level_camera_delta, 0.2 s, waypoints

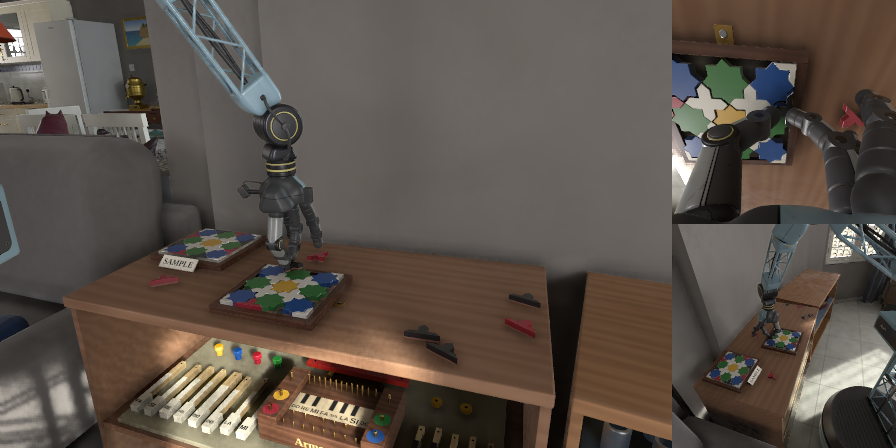R -117 365 923, 0 100 2, 35 -2 94, 6, tips 0 -16 176, 30 94 177, 0 13 178, -30 94 177. Base. Camera 422, -1 31 95, 100 4 0

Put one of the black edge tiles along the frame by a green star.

R500505500500500500494t500508496i500500500m500486494r500500500
